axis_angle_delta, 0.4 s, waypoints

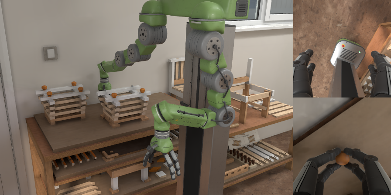R 121 -768 54, 0 0 -100, -87 49 0, 5, tips 19 -10 145, 18 11 146, -18 12 145, -18 -10 145. L 264 190 89, 0 0 -100, 34 -94 0, 126, tips 18 74 147, 18 -74 147, -18 -74 147, -18 74 147. Base. Camera 850 1082 770, -47 -82 -33, -87 50 1

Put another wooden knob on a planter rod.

right position: 3.5 0.0 3.7; rotation: 0.00 0.00 1.00 10.5; gripper: 0.0; thumb: 0.0 0.7 -0.2; index: 0.0 -1.0 -0.4; middle: 0.0 -1.0 -0.4; ring: 0.0 1.0 -0.4
left position: 0.0 0.0 0.0
base: 0.0 0.0 0.0
